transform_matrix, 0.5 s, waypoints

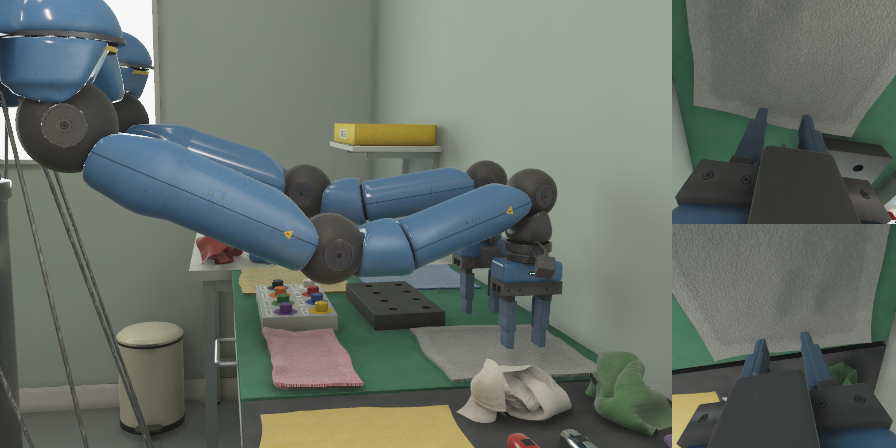R 714 -145 852, 0 0 -100, 100 0 0, 40. L 721 38 853, 0 0 -100, -100 0 0, 40. Base. Camera 246 -1070 1181, 18 97 -15, 98 -18 1
right matrix: -0.004 1.000 0.002 0.714 1.000 0.004 0.003 -0.145 0.003 0.002 -1.000 0.852; gripper: 0.040
left matrix: 0.002 -1.000 0.003 0.721 -1.000 -0.002 0.002 0.038 -0.002 -0.003 -1.000 0.853; gripper: 0.040
base: 0.000 0.000 0.000

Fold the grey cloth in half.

right matrix: 0.005 1.000 0.001 0.714 1.000 -0.005 0.003 -0.147 0.003 0.001 -1.000 0.819
left matrix: 0.002 -1.000 0.003 0.723 -1.000 -0.002 0.002 0.039 -0.002 -0.003 -1.000 0.819
